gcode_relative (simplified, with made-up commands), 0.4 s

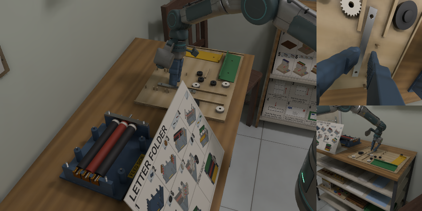R 682 -264 46, -1 31 -95, 2 95 31, 20. Base. Camera 345 720 816, 29 -70 -65, -93 -36 -3

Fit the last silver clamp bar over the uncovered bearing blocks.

G91 G1 X-0.3 Y0.3 Z-27.9
